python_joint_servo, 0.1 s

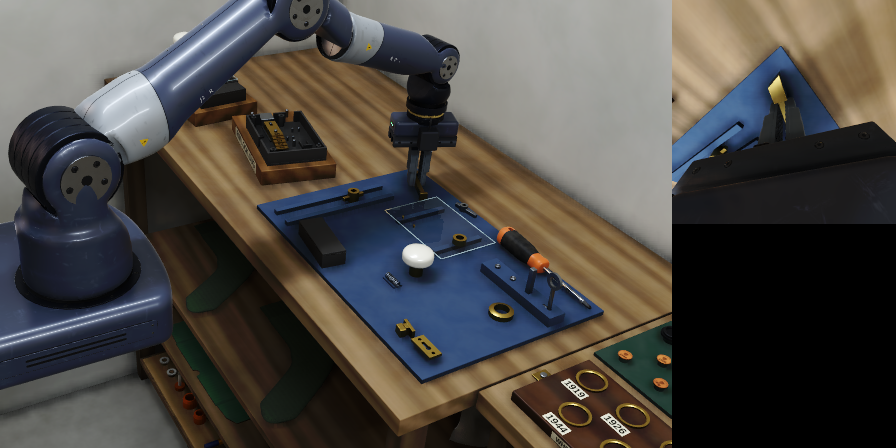R joints -8 69 42 0 70 -61, 687 93 22, 0 0 -100, 93 -35 0, 7. Torso joints 526. Base. Camera -147 -972 755, 45 72 -53, 87 -50 7
arm.servo_j([-0.147, 1.200, 0.726, 0.002, 1.219, -1.062])
arm.gripper.move(0.007)
torso.move(0.526)
base.move(0.000, 0.000, 0.000)

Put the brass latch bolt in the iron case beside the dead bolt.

arm.servo_j([-0.152, 1.171, 0.728, 0.002, 1.245, -1.056])
arm.gripper.move(0.000)
